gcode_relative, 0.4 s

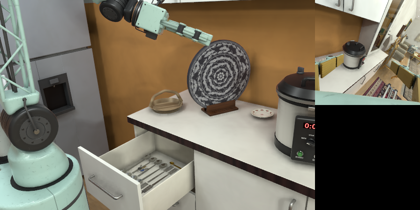R 560 -293 767, 52 -75 -41, -76 -62 18, 176. Camera -210 -848 935, 63 68 -38, 71 -70 -8

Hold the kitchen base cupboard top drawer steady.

G91 G1 X9.1 Y12.1 Z-23.0 A2.6 B1.8 C0.0 S135.9
